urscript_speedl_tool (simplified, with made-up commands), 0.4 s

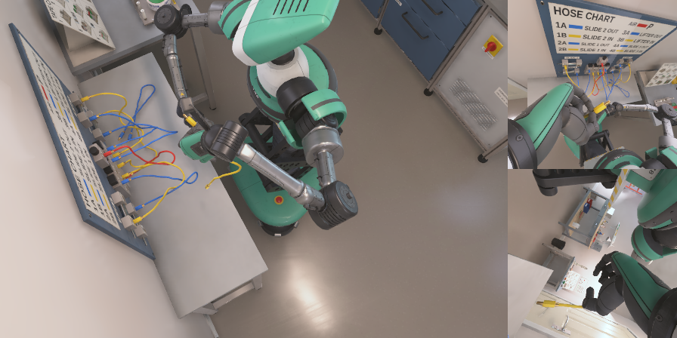R -141 1226 505, 9 29 -95, 100 0 10, 14, tips 17 26 106, 17 68 108, 6 44 74, -10 40 66, -22 39 59. L -156 848 444, -1 61 79, 77 -50 40, 0, tips 17 -39 106, 19 -55 108, 6 -45 62, -10 -43 55, -22 -42 51. Base. Camera 2209, -2 93 36, 100 2 0

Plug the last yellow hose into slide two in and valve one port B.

right: speedl(in_tool([0.000, 0.000, 0.000, 0.00, 0.00, 0.00]), a=5)
right: rq_move(217)
right: set_thumb([0.000, 0.000, 0.000])
right: set_index([0.000, 0.000, 0.000])
right: set_middle([0.000, 0.000, 0.000])
right: set_ring([0.000, 0.000, 0.000])
right: set_little([0.000, 0.000, 0.000])
left: speedl(in_tool([-0.001, 0.000, 0.001, -0.01, 0.01, -0.01]), a=5)
left: rq_move(255)
left: set_thumb([-0.002, 0.009, 0.007])
left: set_index([-0.002, -0.006, 0.007])
left: set_middle([0.000, 0.000, 0.003])
left: set_ring([0.000, 0.000, 0.000])
left: set_little([0.000, 0.000, 0.000])
set_base([0.000, 0.000, 0.000])
